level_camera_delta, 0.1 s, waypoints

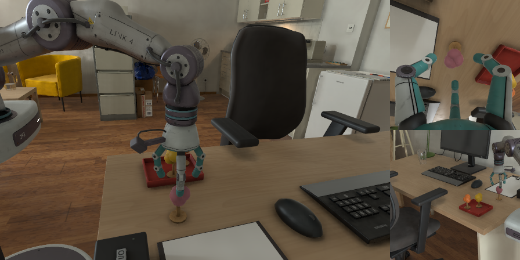R -20 273 404, -1 100 0, -11 0 99, 69, tips 0 -41 123, 36 21 123, -36 21 123. Camera 379, 2 38 93, 100 -5 0

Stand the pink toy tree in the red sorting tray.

R500524501500499500494t500503500i497498500m503499500
